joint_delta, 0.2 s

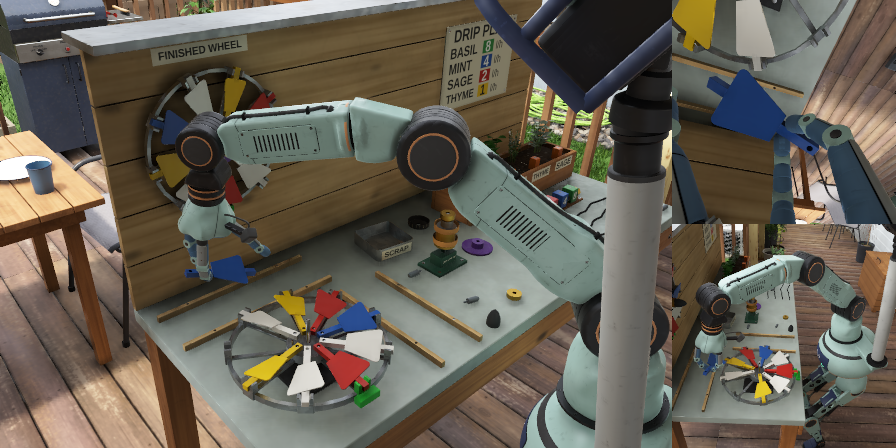R joints -25 36 54 -8 74 -38, 586 249 1030, 13 0 -99, 44 89 5, 72, tips 0 -108 131, 10 4 147, -12 4 147. Torso joints 219. Base. Camera -97 822 1607, 50 -71 -49, -82 -58 0

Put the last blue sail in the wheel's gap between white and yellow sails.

R497471553506482756485t500501500i482498490m518499491 B500500500
